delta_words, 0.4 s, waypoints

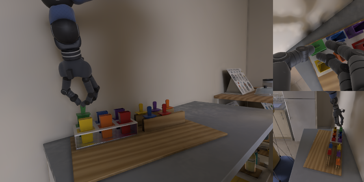R -219 92 580, -4 90 44, 100 7 -4, 12, tips 0 -20 176, 15 24 178, -15 5 174. Camera 256, -1 11 99, 100 5 0

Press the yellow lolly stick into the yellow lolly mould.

R right 145 up 14 away 67 tipnear 2 ccw 2 tipleft 2 open 12t500496501i500499500m500518504
